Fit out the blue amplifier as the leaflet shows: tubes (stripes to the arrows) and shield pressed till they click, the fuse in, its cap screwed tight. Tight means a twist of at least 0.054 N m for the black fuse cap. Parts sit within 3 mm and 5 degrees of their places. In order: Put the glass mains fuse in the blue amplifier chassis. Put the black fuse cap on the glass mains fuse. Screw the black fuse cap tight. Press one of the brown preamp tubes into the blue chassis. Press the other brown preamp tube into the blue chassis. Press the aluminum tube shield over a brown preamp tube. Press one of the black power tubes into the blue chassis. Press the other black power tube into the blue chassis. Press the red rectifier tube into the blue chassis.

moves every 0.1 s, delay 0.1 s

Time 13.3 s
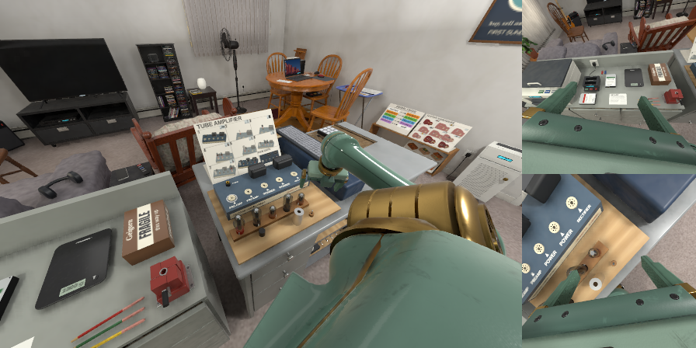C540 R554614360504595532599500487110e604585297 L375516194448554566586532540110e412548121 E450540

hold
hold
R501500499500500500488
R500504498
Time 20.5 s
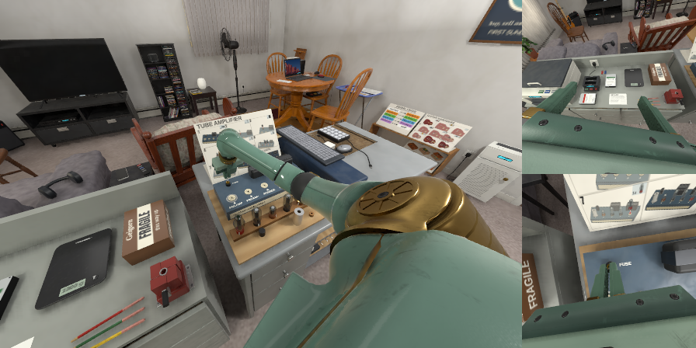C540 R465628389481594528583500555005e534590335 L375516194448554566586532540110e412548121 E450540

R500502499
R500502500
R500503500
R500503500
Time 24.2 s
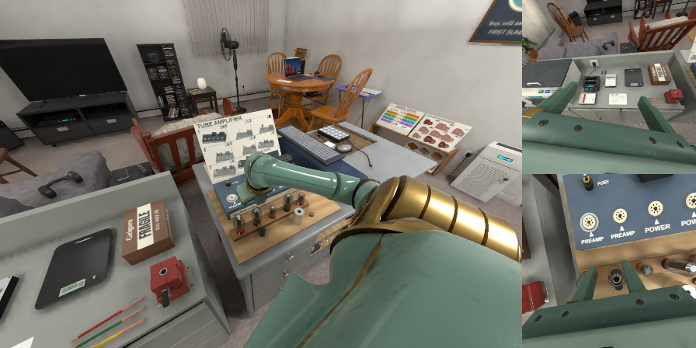C540 R496623345482594530585500553045e577588327 L375516194448554566586532540110e412548121 E450540

R523522468e525501481
R518529475e520507478
R512531484e513510479
R507528491
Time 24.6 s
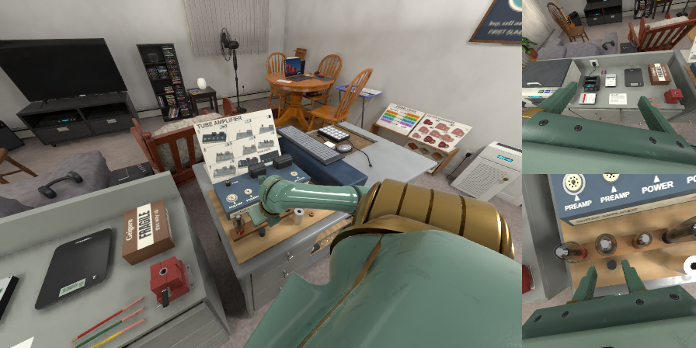C540 R503633334482594529585500553045e584589320 L375516194448554566586532540110e412547121 E450540

R503520496
R501512500
hold
hold
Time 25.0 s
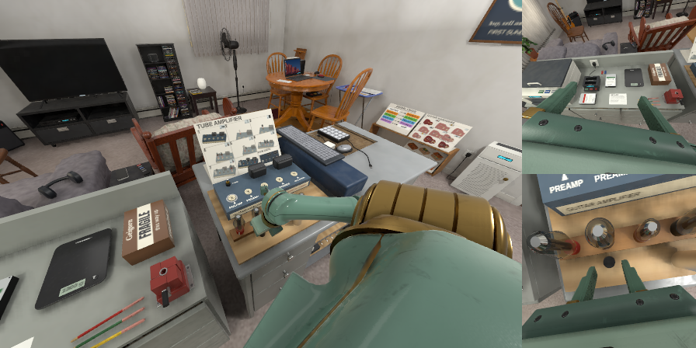C540 R504640333482594529585500553045e587592315 L375516194448554566586532540110e412547121 E450540

R500500500500501500500
hold
hold
hold
R500502501500500500497
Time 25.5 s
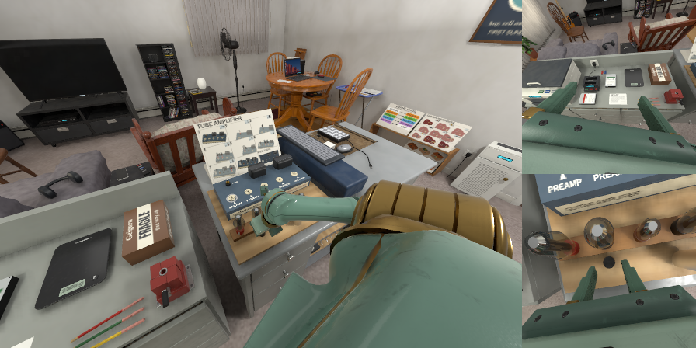C540 R504640333482594529585500552045e586592315 L375516194448554566586532540110e412548121 E450540

R499506502500500500493
R498512504
R498515505
R498515505499501501500
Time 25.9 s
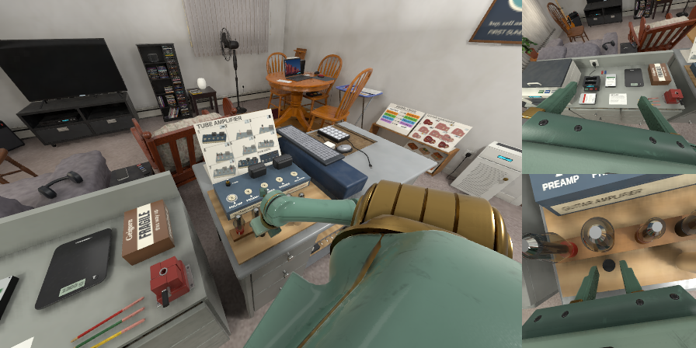C540 R504645335482594529585500552038e585594314 L375516194448554566586532540110e412548121 E450540

R498513504
R498509503500500500500
R499505501
R500502500
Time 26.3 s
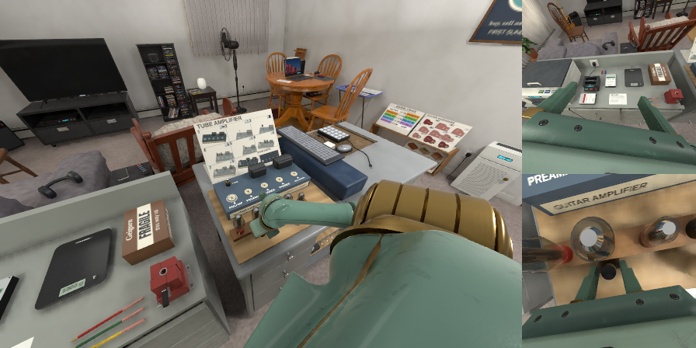C540 R503649336482594529586500552038e585596313 L375516194448554566586532540110e412548121 E450540

hold
hold
R500500500500500500482
hold
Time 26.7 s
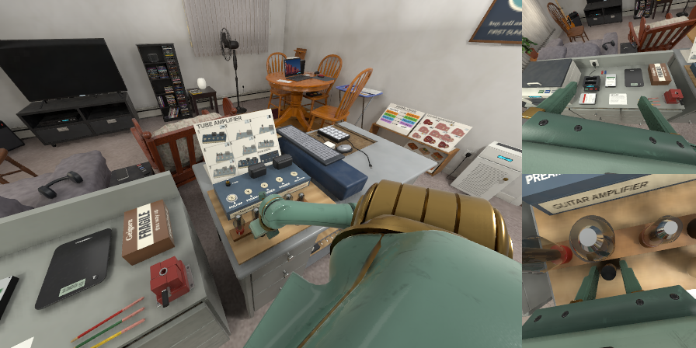C540 R503649336482594529586501552023e584596313 L375516194448554566586532540110e412547121 E450540

hold
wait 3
R500496500
R499492499500499500500
R495483497500498500500
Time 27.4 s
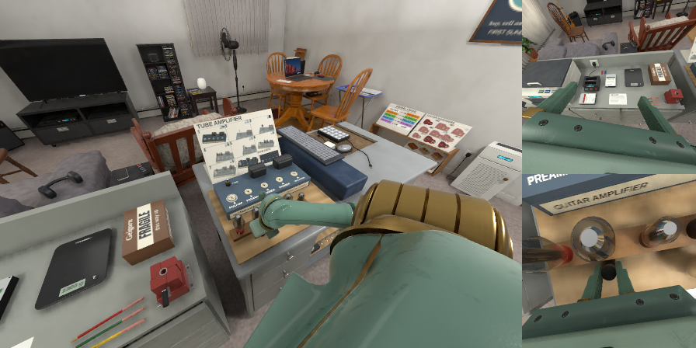C540 R503648336482594529585500552024e584595313 L375516194448554566586532540110e412548121 E450540

R491474494500497500500
R485463492500495500500
R482457490499493499500
R479456491499492499500
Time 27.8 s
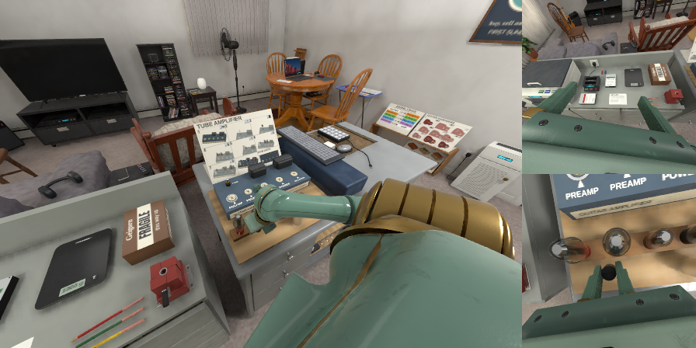C540 R497634333480594527581500558024e579594319 L375516194448554566586532541110e412548121 E450540

R478458495499491500500
R477466505499491500500
R476475517499491500500e472496517
R474486531499492500500e473502510
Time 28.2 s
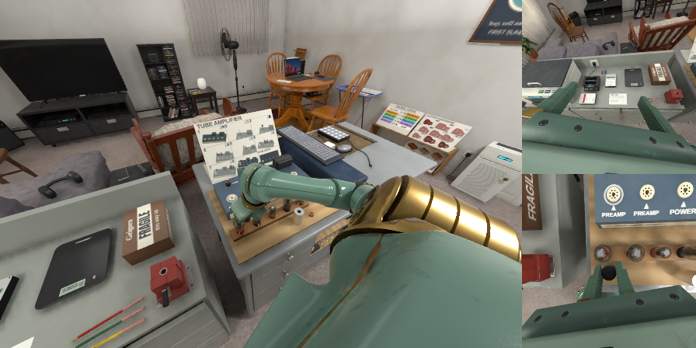C540 R487619335478595524573500568024e567591329 L375516194448554566586532541110e412547121 E450540

R474494540500492500500e474505506
R474497545501492500500e473506504
R474499547501491501500e471506503
R475500548501491501500e470504503
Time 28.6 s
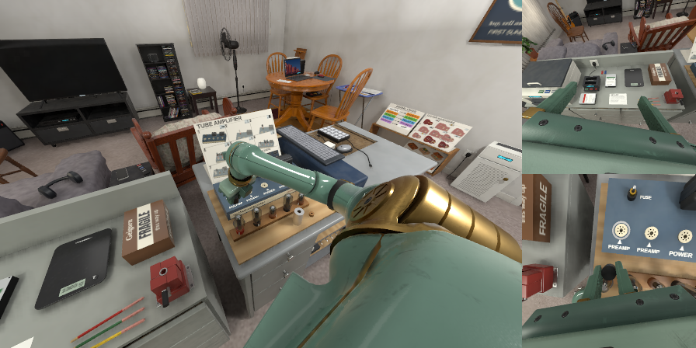C540 R477618350476595521565500576024e559593331 L375516194448554566586532541110e412548121 E450540

R477501548501492501500e469501504
R480502549501492501500e470498504
R484505550501492501500e472496505
R489508547502493501500
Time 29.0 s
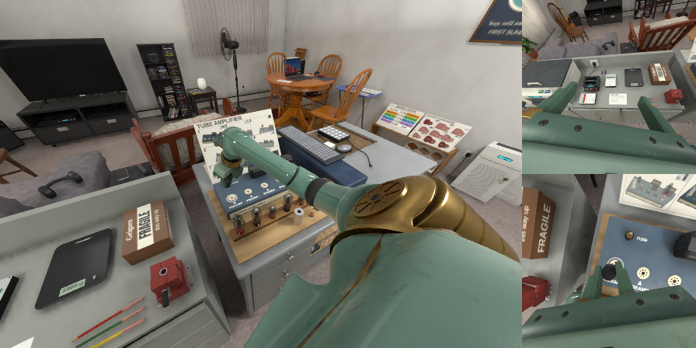C540 R467619374473595516554501584024e542592334 L375516194448554566586532541110e412548121 E450540

R493511542502494501500
R496512532502495501500
R498512522501497501500
R500510512
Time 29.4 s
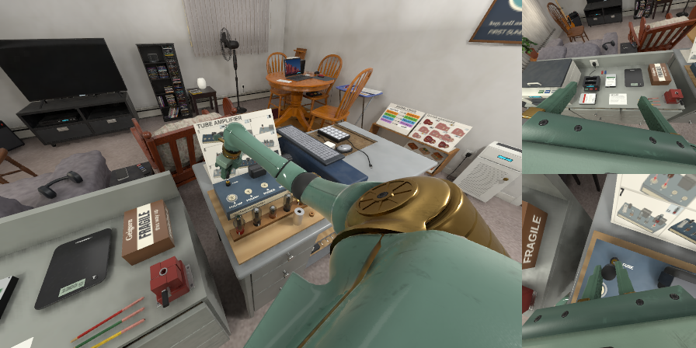C540 R464623387471594515547501588024e536590335 L375516194448554566586532540110e412547121 E450540

R501508505501500500500
hold
hold
hold
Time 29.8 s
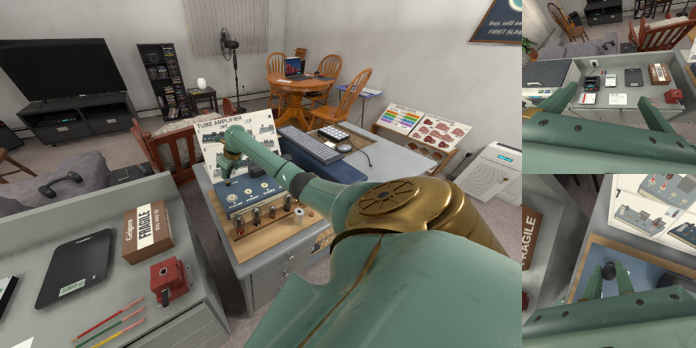C540 R464626389470594515547500588024e535590335 L375516194448554566586532540110e412547121 E450540

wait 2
R499502499
R499505499
R499510500
R500514500
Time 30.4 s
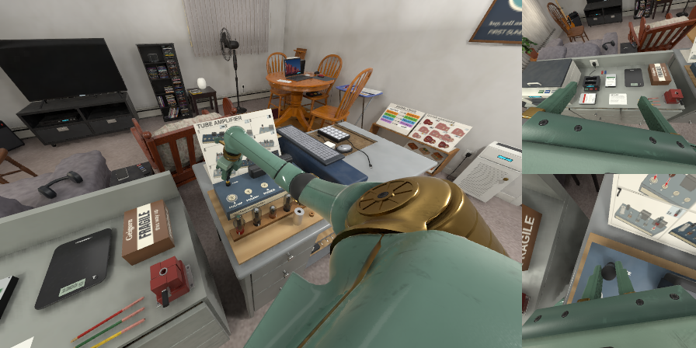C540 R464627389470594515547500588024e534590335 L375516194448554566586532540110e412547121 E450540

R501512500501500499500
R500508500
R500505500
R500504500
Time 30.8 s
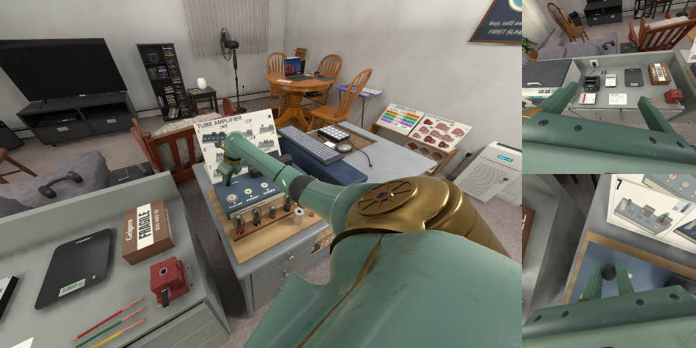C540 R464632389471594516547499588024e534591334 L375516194448554566586532540110e412547121 E450540

hold
R500502500500501500500
R500502500500508500500
R501502500500515500500
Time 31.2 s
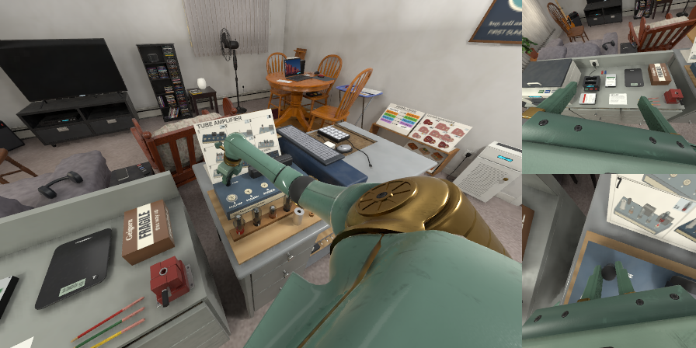C540 R464633389472594517551499586024e534592333 L375516194448554566586532541110e412547122 E450540

R501502500500519500500
R501502500499520500500
R501502500499520500500
R500502500500520500500
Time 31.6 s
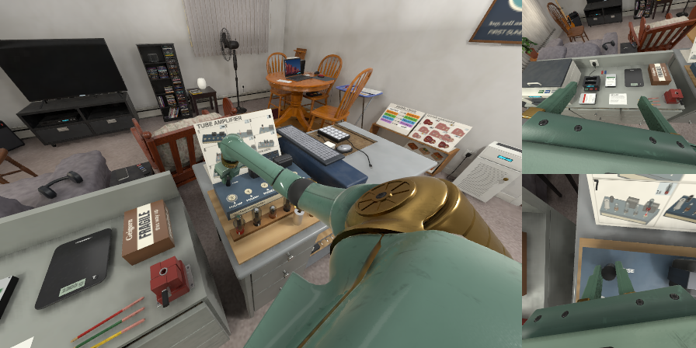C540 R464633389477594524570500571024e533593332 L375516194448554566586532541110e412547122 E450540

R500502500500520500500
R500502500499518500500
R500502499499511500500
R500502499
